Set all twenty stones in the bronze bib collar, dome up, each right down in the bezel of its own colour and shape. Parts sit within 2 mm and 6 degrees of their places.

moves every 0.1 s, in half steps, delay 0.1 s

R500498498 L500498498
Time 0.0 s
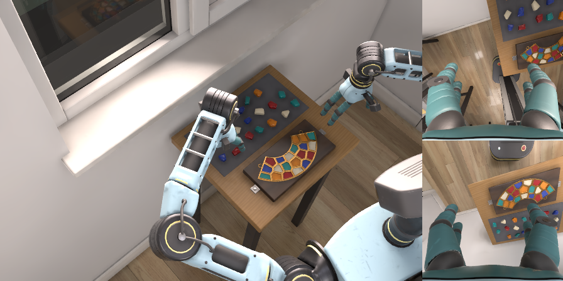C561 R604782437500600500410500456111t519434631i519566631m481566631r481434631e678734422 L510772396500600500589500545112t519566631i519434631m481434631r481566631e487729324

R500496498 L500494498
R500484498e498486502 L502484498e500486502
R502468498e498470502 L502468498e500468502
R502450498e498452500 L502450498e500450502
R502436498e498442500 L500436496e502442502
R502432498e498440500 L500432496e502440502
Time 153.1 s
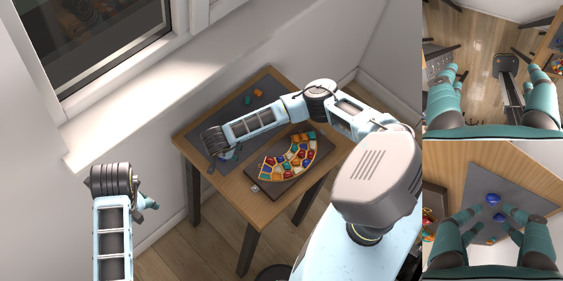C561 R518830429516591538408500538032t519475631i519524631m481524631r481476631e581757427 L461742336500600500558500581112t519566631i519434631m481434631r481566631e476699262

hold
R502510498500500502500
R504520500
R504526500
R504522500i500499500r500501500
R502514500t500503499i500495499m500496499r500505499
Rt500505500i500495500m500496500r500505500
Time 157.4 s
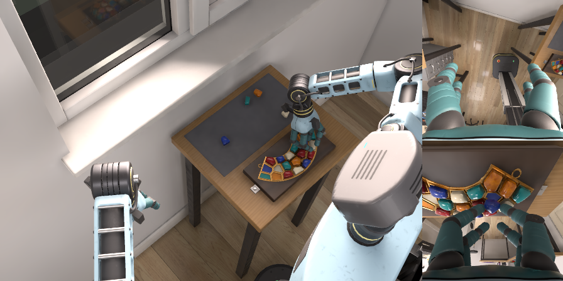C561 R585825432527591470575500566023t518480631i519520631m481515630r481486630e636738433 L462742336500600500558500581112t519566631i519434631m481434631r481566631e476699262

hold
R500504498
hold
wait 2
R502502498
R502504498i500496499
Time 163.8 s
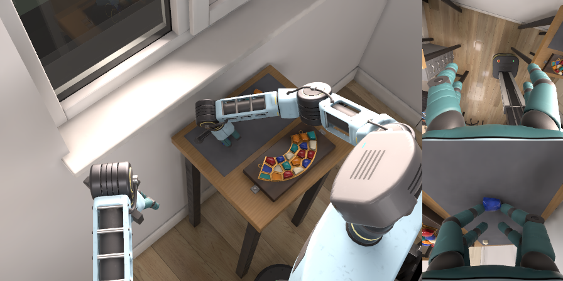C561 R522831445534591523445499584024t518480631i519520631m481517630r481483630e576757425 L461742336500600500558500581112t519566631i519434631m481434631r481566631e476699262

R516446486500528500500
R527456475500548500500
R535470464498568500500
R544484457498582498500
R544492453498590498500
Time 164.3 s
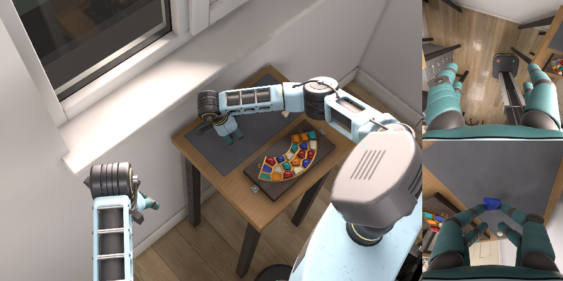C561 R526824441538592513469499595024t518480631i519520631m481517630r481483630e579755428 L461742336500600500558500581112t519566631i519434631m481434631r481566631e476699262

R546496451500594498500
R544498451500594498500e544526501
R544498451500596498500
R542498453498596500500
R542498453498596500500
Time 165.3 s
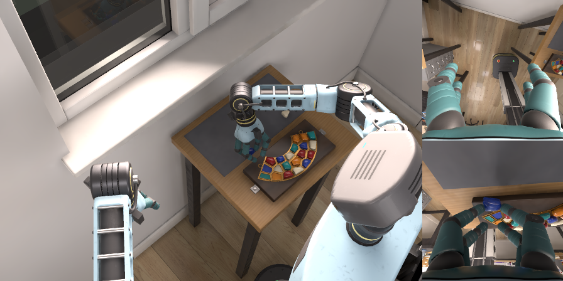C561 R542823421520591465586500551024t518480631i519520632m481517630r481483630e606762430 L462742336500600500558500581112t519566631i519434631m481434631r481566631e476699262

R535498458500594500500
R535498458500594500500
R535498460498594500500e598474492
R535498462498590500500
R528500467498576500500
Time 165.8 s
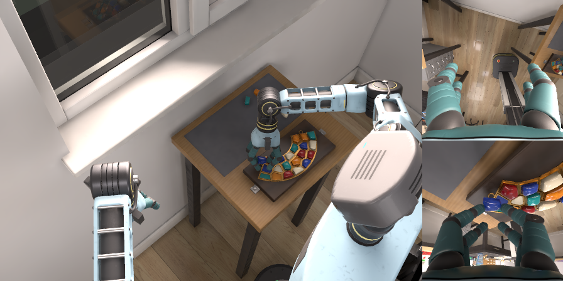C561 R548823413498592460600500495024t518480631i519520632m481517630r481483630e622760430 L462742336500600500558500581112t519566631i519434631m481434631r481566631e476699262

R523504475498558500500
R514510484498536500500
R507514491
R504518497500508500500
R502516498
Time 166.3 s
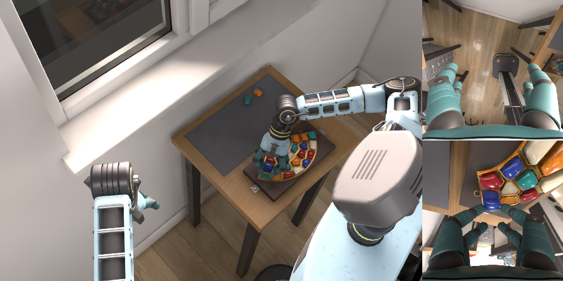C561 R551825409485591462593500463024t518480631i519520632m481517630r481483630e633755428 L462742336500600500558500581112t519566631i519434631m481434631r481566631e476699262

hold
R502506498
hold
hold
hold
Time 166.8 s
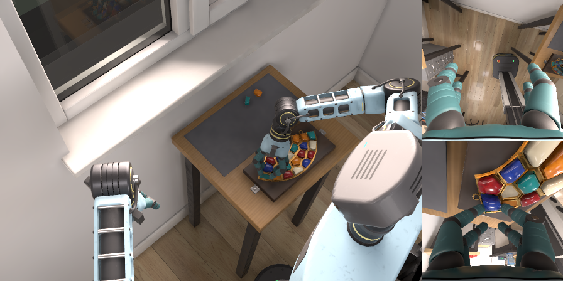C561 R551827409485591462593500463024t518480631i519520632m481517630r481483630e633755428 L462742336500600500558500581112t519566631i519434631m481434631r481566631e476699262

R498500500500498500500
R496502501
R496504501
R498506500t500502500i499495499
R500506498t500501500i500498500
R500506498t500499500i500501500m500501500r500499500
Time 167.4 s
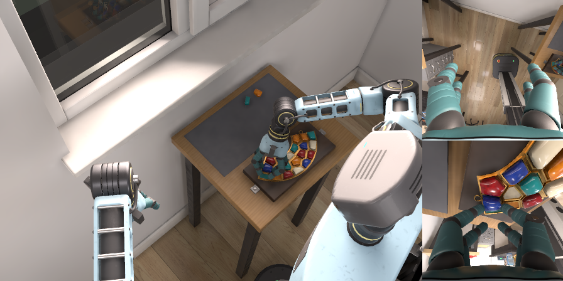C561 R550828410485591462593500464024t518480631i519520632m481517630r481483630e632756428 L462742336500600500558500581112t519566631i519434631m481434631r481566631e476699262

Rt500497500i500504500m500503500r500497500
Ri500503500
R502494500m500503500r500497500
R500486500i500503500
R491478505
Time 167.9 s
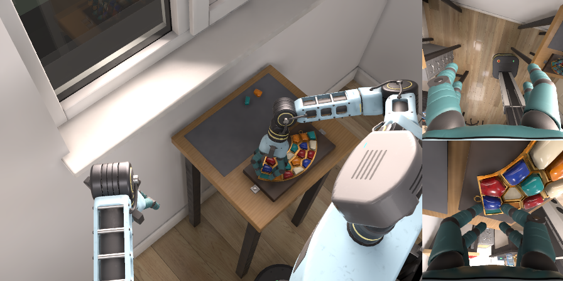C561 R550827410485591462593500464030t518477631i519523631m481520630r481480630e632756428 L462742336500600500558500581112t519566631i519434631m481434631r481566631e476699262

R483478508i500501500m500502501r500498501
R474484513r500497501
R470492514i500499500m500502501
R474500513
R483508508m500501500
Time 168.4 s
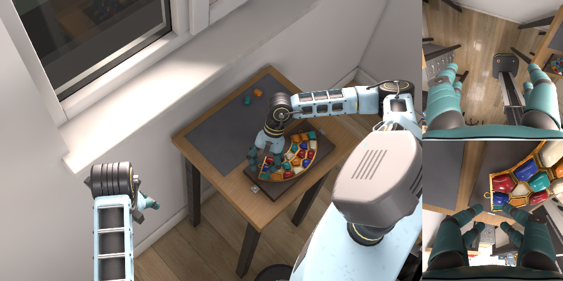C561 R546825412485591462593500464030t518477631i519524631m481522631r481478631e629758428 L462742336500600500558500581112t519566631i519434631m481434631r481566631e476699262

hold
hold
hold
hold
hold
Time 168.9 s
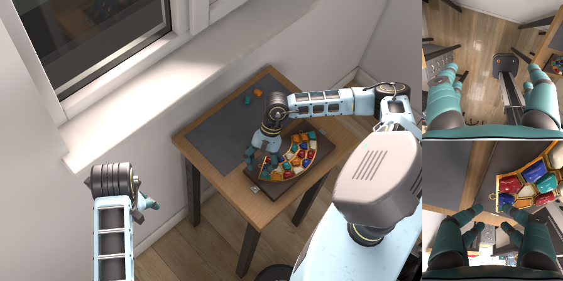C561 R544825413486591462593500464030t518477631i519523631m481523631r481477631e627759428 L462742336500600500558500581112t519566631i519434631m481434631r481566631e476699262

R500500500
R500498500
R501492504500502502500
R500486514500510502500t501496500i500504500m500505500r500495500
R497484540498528502500
R491486569496550503500m500504500
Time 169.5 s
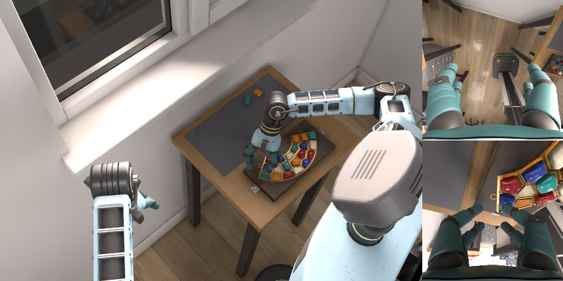C561 R544824414484591462592500461033t518475631i519525631m481524631r481476631e628758428 L462742336500600500558500581112t519566631i519434631m481434631r481566631e476699262

R484490609493576505500
R480494641491596507500
R479496665493610511500
R480498677493620511500
R481498681496624514500
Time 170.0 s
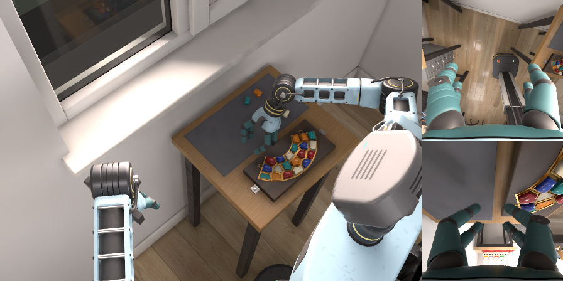C561 R540823438462588473558500418038t519473631i519527631m481527631r481473631e631755429 L462742336500600500558500581112t519566631i519434631m481434631r481566631e476699262

R482496679498624514500
R485496669500618514500
R487498656502608512500
R491502624503586510500
R493508588503564508500
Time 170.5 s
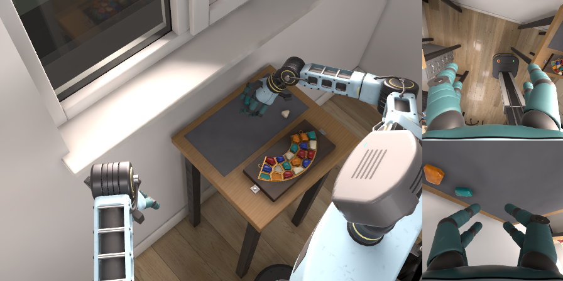C561 R537823470447585505489499401038t519473631i519528631m481527631r481472631e630756429 L462742336500600500558500581112t519566631i519434631m481434631r481566631e476699262

R496516552503540504500
R499524524
R501528508
R502528500
R500520498
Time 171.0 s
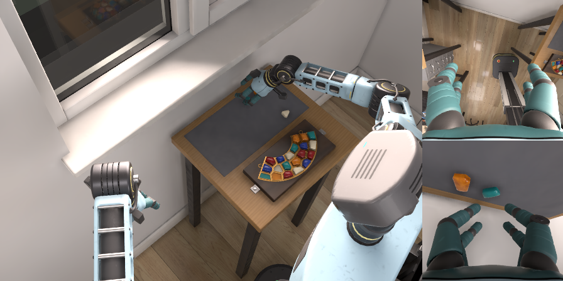C561 R536827482448583522461500408038t519473631i519528631m481527631r481472631e625761428 L462742336500600500558500581112t519566631i519434631m481434631r481566631e476699262

R500512498
hold
hold
hold
R500510498
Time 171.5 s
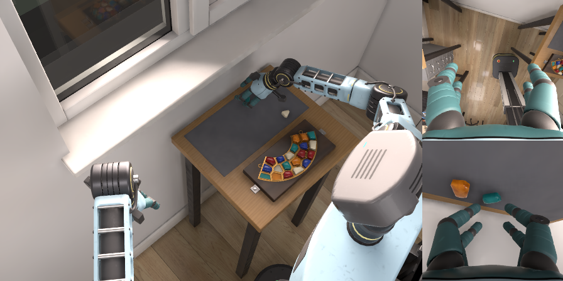C561 R536829482448583522461500408038t519473631i519528631m481527631r481472631e624762427 L462742336500600500558500581112t519566631i519434631m481434631r481566631e476699262

R502520496
R502524496
R502520496t500501500i500499500m500499500r500501500
R502512498
R500506498t500506500i500495500m500495500r500505500
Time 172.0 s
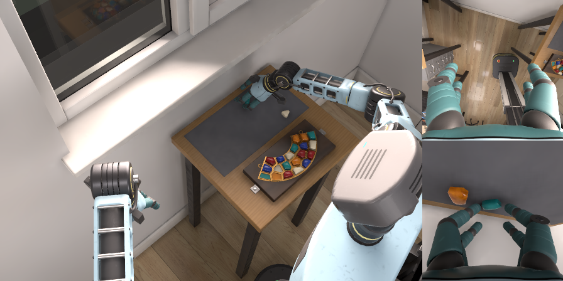C561 R536833482448583522461500408037t519473631i519527631m481527631r481473631e623763427 L462742336500600500558500581112t519566631i519434631m481434631r481566631e476699262

Ri500495500m500495500r500505500
Rt500506500i500495500m500495500r500505500
Rt500502499m500498499
Rt500504499i500495499m500496499r500504499
R500498498
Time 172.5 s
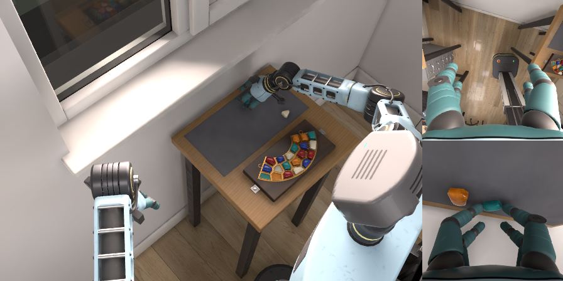C561 R536833482448583522461500408029t519477631i519523631m481521631r481478631e623763427 L462742336500600500558500581112t519566631i519434631m481434631r481566631e476699262

R502492498t500505499i500494498m500496499r500504499
R502476498t500504499
R503460494i500495499
R504448482500492502500t500503500m500498500r500502500
R506446467500482502500t500499501i500501501m500502501r500498501
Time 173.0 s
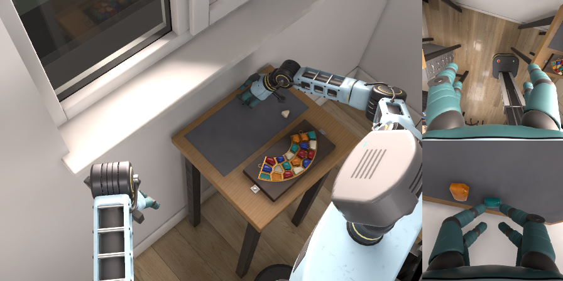C561 R536829482448583522461500408020t519482630i519518630m481518630r481482630e625761427 L462742336500600500558500581112t519566631i519434631m481434631r481566631e476699262

R509454443500468500500
R510470433500464500500
R506484448500472500500
R504494470
hold
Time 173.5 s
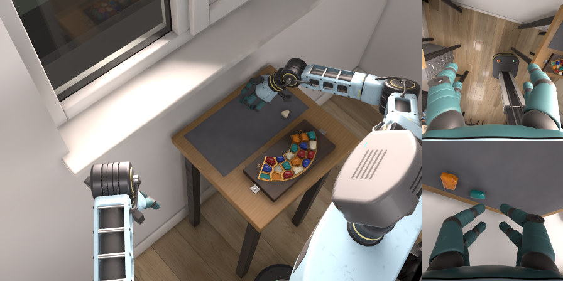C561 R537823472445582513478500402022t519480631i519519631m481520631r481480631e631756428 L462742336500600500558500581112t519566631i519434631m481434631r481566631e476699262

hold
hold
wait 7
R500496504502502502500
R499494512503504506500t500494500i500506500m500506500r500494500
R499494528504510515500
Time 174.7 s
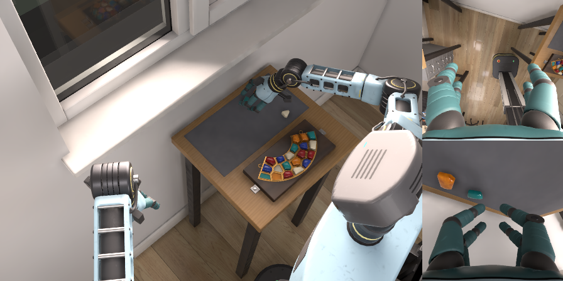C561 R537823472444582512479500402022t519480631i519519631m481520631r481480631e631756428 L462742336500600500558500581112t519566631i519434631m481434631r481566631e476699262

R497494542505514523500
R496500548507516525500i500503500
R496506546507516523500
R498518532506512517500
R500526518
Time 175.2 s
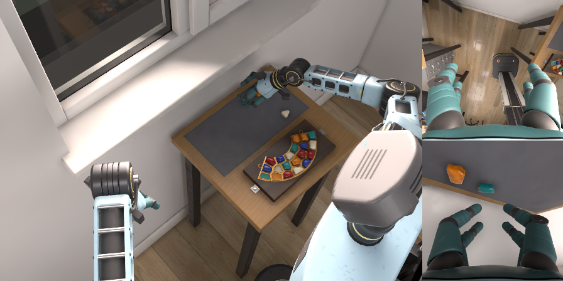C561 R536823481435573520470500404034t519474631i519526631m481526631r481474631e631759427 L462742336500600500558500581112t519566631i519434631m481434631r481566631e476699262

R501530506
R500526500
R502518498
R500510498
R502506498
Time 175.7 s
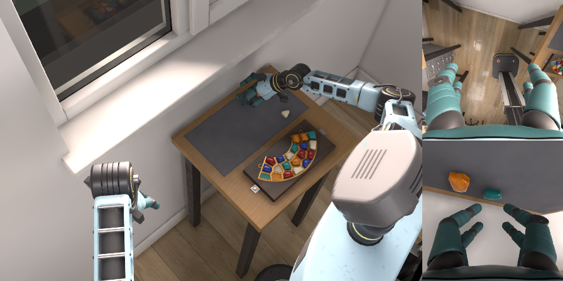C561 R536827482433571522468500405035t519474631i519526631m481526631r481474631e629762425 L462742336500600500558500581112t519566631i519434631m481434631r481566631e476699262

hold
hold
hold
R500508498
R500520498
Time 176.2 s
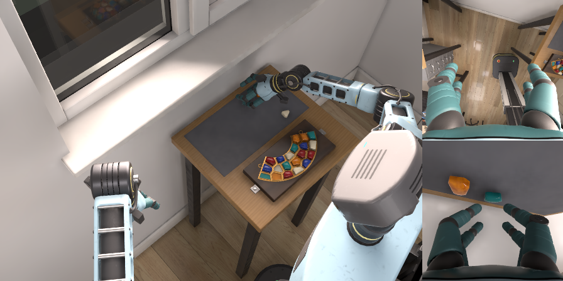C561 R536828482433571522468500405035t519474631i519526631m481526631r481474631e629762425 L462742336500600500558500581112t519566631i519434631m481434631r481566631e476699262

R500524498
R502520498
R500514496
R502508498
hold
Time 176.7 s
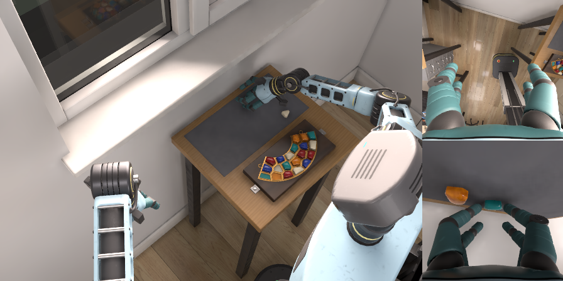C561 R536833482433571522468500405035t519475631i519526631m481526631r481474631e627765424 L462742336500600500558500581112t519566631i519434631m481434631r481566631e476699262

hold
Rt500499500
R500500498
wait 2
R500498498
R500494498t500499500
hold
R502496498t500501500i500499500r500501500
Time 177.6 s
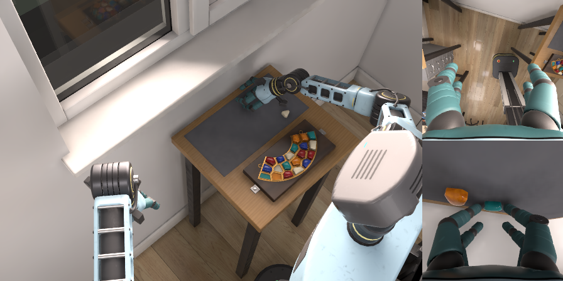C561 R536832482434571522468500405035t519474631i519526631m481526631r481474631e627765424 L462742336500600500558500581112t519566631i519434631m481434631r481566631e476699262

R502500498m500499500
Rt500505500i500496500m500496500r500505500
Rt500505500i500496500r500505500
Rt500505500i500496500m500496500r500505500
Rt500504500i500496500m500496500r500504500
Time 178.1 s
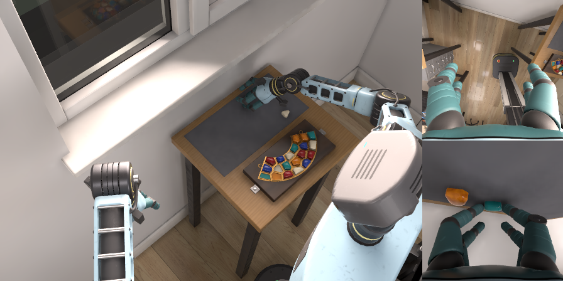C561 R536833482433571522468500405027t519479631i519522631m481522631r481479631e627765424 L462742336500600500558500581112t519566631i519434631m481434631r481566631e476699262

Rt500501500i500498500m500499500
Rt500503499i500496499m500497499r500504499
hold
R500496498t500504499i500494499m500496500r500504499
R500488498m500497500
R500474498
R502458496500498500500
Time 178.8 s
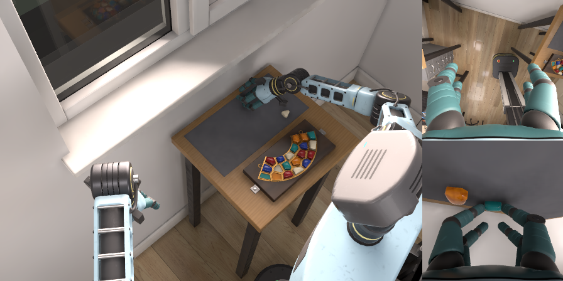C561 R536831482433571522468500405025t519480631i519522631m481517630r481485630e628764424 L462742336500600500558500581112t519566631i519434631m481434631r481566631e476699262

R504448484500490500500
R506446468500480500500
R509456447500466500500
R511468429500452500500
R513482413500442500500
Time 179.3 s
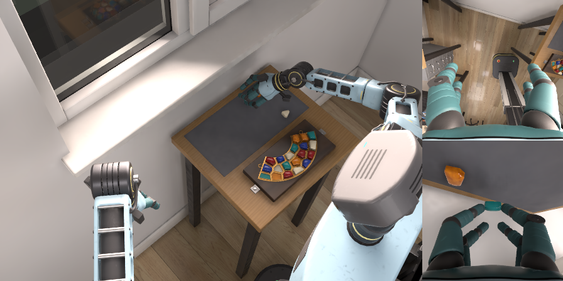C561 R537823476431572513482501402025t519480631i519522631m481517630r481485630e633758426 L462742336500600500558500581112t519566631i519434631m481434631r481566631e476699262

R514490405500436502500
R516496401500432502500
R517498399498432502500
R517498399498432502500
R517498399498432500500
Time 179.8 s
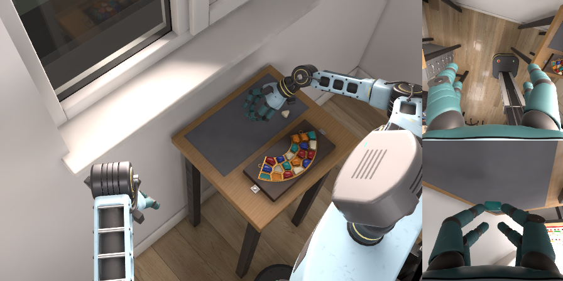C561 R540822457432571482525500403025t519480631i519522631m481517630r481485630e636757425 L462742336500600500558500581112t519566631i519434631m481434631r481566631e476699262

R517498399500430500500
R517500399500430500500
R517500399500432500500
R517500399498432500500
R519498400498432500500
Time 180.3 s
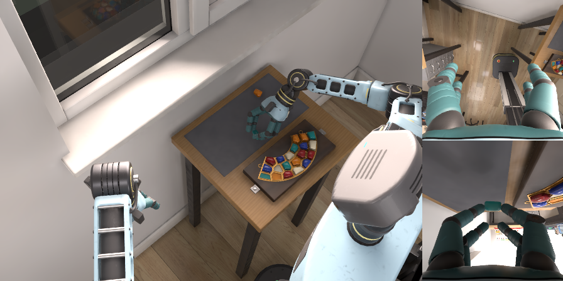C561 R543822439445572457562500422025t519480631i519522631m481517630r481485630e635758425 L462742336500600500558500581112t519566631i519434631m481434631r481566631e476699262

R519498400498430500500
R518498402500432500500
R516498401500432500500
R518498403500434500500
R518498407500436500500
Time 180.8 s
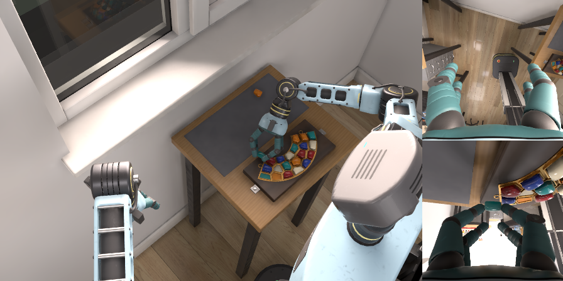C561 R547822417473572436592500461025t519480631i519522631m481517630r481485630e630761426 L462742336500600500558500581112t519566631i519434631m481434631r481566631e476699262

R514502421500446500500
R511504441500458500500
R507510463498474500500
R504514480
R503516490500494500500
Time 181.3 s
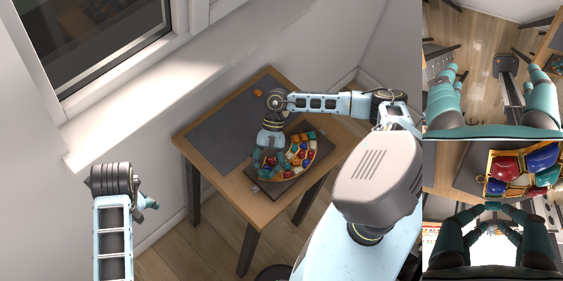C561 R549823406491571430599500487025t519480631i519522631m481517630r481485630e625764425 L462742336500600500558500581112t519566631i519434631m481434631r481566631e476699262

R502516496
R502512498
R500506498500500500500
R500502498
hold
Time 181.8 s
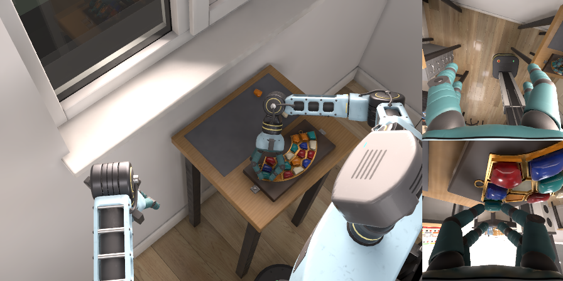C561 R549826406492571430599500488025t519480631i519522631m481517630r481485630e625765425 L462742336500600500558500581112t519566631i519434631m481434631r481566631e476699262

hold
R502504498
R502510498t500502500i500495499
R502512498t500501500i500498500
R502510498t500499500i500501500m500501500r500499500
Rt500497500i500504500m500504500r500496500
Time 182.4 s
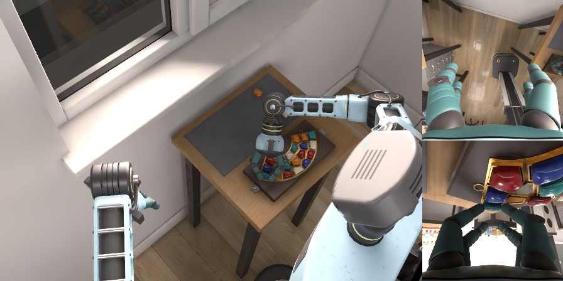C561 R549827406492571430599500488026t519479631i519522632m481517630r481485630e624766424 L462742336500600500558500581112t519566631i519434631m481434631r481566631e476699262

R502500498t500496500i500504500
R500490498
R498482500t500499500i500501500m500503500r500495500
R490476501i500499500m500503501
R482476500r500496501
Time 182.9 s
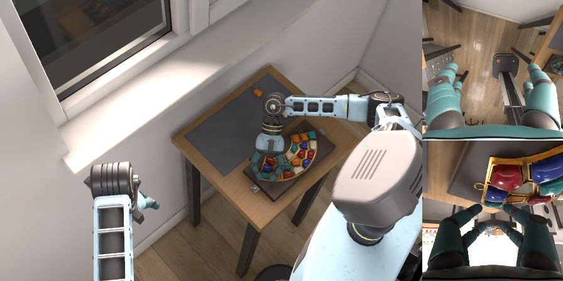C561 R549826406492571430599500488033t519476631i519525632m481521630r481479630e624765425 L462742336500600500558500581112t519566631i519434631m481434631r481566631e476699262

R472482501m500502501r500497501
R468492500
R474502501m500501500
R482508500
R492508499m500501500
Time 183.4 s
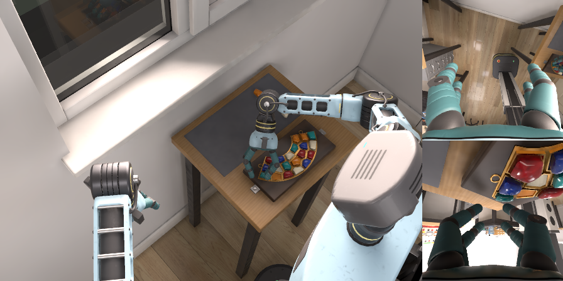C561 R544824406492571430599500488032t519476631i519524632m481523631r481477631e620767425 L462742336500600500558500581112t519566631i519434631m481434631r481566631e476699262

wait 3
Ri500499499
hold
hold
R502498500
R502494500500502500500
R501488504500506500500
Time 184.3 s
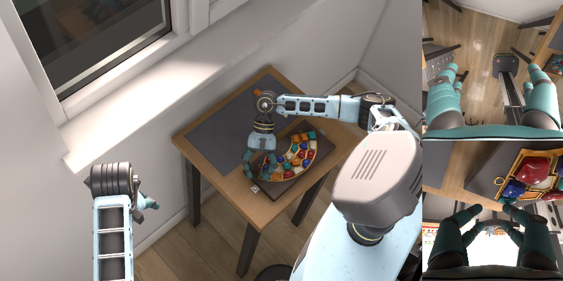C561 R543825406492571430599500488031t519476631i519524631m481524631r481477631e619767424 L462742336500600500558500581112t519566631i519434631m481434631r481566631e476699262

R502482514502512500500t500501500m500499500r500501500
R503482539506532501500t500504499i500496499m500495499r500505499e532486502
R503486569510554499500t500502500i500498501m500498500r500502500
R505492607513584496500t500504499i500496500m500495499r500505499
R507496638515608492500t500500501i500500501m500501500r500499500
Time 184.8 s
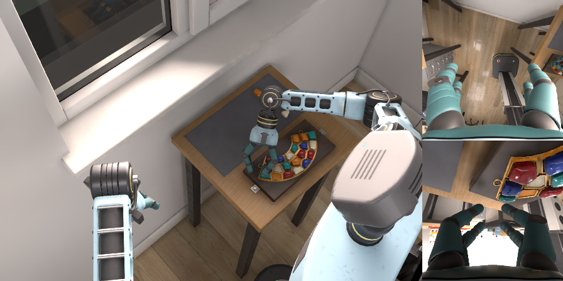C561 R543822413479574435595500470027t519478631i519521631m481521631r481479631e627764425 L461742336500600500558500581112t519566631i519434631m481434631r481566631e476699262

R506498662516626488500t500499500
R507500674516634484500t500499500
R506498682514638482500
R505498686510640481500
R507498688507640479500
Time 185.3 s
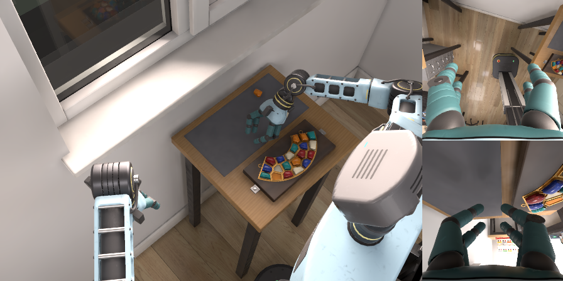C561 R543823446449583476540499408026t519478631i519521631m481522631r481479631e637753427 L462742336500600500558500581112t519566631i519434631m481434631r481566631e476699262

R507498688503638478500
R510498681500632480500
R510498664498622482500
R510502630498600486500
R506506596497574490500
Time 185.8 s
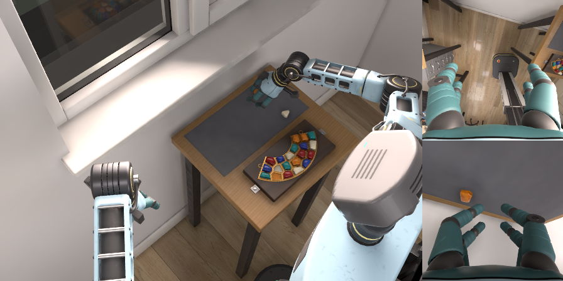C561 R545823479458589516462498408026t519478631i519521631m481522631r481478631e630755429 L462742336500600500558500581112t519566631i519434631m481434631r481566631e476699262

R505518555499546494500
R503526527500524496500
R501530508
R502526500
R500520498
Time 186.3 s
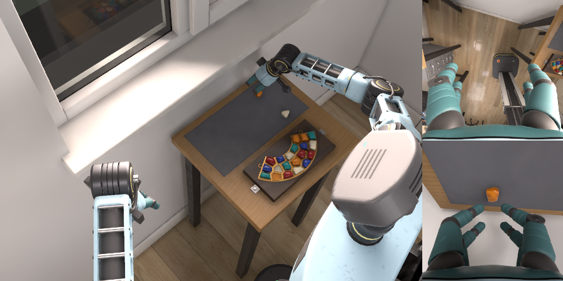C561 R546827492469591527433499426026t519478631i519521631m481522631r481478631e620760429 L462742336500600500558500581112t519566631i519434631m481434631r481566631e476699262

hold
hold
hold
hold
R500510498
